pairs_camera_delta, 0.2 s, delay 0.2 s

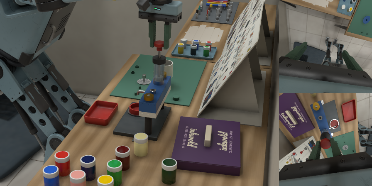R 56 -140 1310, -1 89 45, -93 -17 33, 30. L 18 -562 1900, -1 89 45, -26 43 -86, 110. Camera 703, 1 -89 -45

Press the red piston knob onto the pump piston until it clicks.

R: position x=+0 y=+6 z=+3 grip=-10 | L: rotation rx=+0.0 ry=-0.1 rz=-0.1
